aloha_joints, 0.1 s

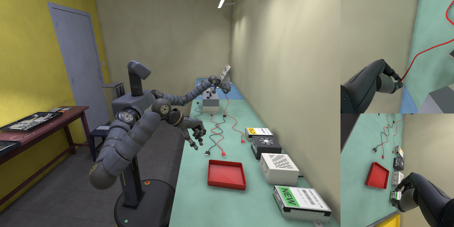R joints 55 72 -16 122 91 -83 -33, 469 -317 245, 48 -22 -85, 41 91 -1, 11, tips 15 29 124, 15 65 125, 6 43 75, -10 41 66, -21 39 60. L joints 50 56 -8 80 24 -78 -34, 590 659 202, 6 74 -67, -100 9 0, 0, tips 15 -37 125, 17 -53 126, 6 -44 67, -10 -41 59, -22 -40 54. Torso joints 587. Base. Camera 551 -916 627, -28 88 -37, 96 28 -6
[0.873, 0.983, -0.140, 1.403, 0.421, -1.355, -0.592, 0.00, 0.015, -0.037, 0.125, 0.017, -0.053, 0.126, 0.006, -0.044, 0.067, -0.010, -0.041, 0.059, -0.022, -0.040, 0.054, 0.956, 1.256, -0.287, 2.123, 1.585, -1.456, -0.577, 0.11, 0.015, 0.029, 0.124, 0.015, 0.065, 0.125, 0.006, 0.043, 0.075, -0.010, 0.041, 0.066, -0.021, 0.039, 0.060, 0.587, 0.000, 0.000, 0.000]

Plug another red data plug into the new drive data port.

[0.923, 0.937, -0.181, 1.381, 0.399, -1.354, -0.598, 0.00, 0.015, -0.045, 0.123, 0.018, -0.045, 0.124, 0.006, -0.044, 0.067, -0.010, -0.041, 0.059, -0.022, -0.040, 0.054, 0.962, 1.245, -0.295, 2.119, 1.578, -1.459, -0.578, 0.11, 0.015, 0.029, 0.124, 0.015, 0.066, 0.125, 0.006, 0.043, 0.075, -0.010, 0.041, 0.066, -0.021, 0.039, 0.059, 0.587, 0.000, 0.000, 0.030]
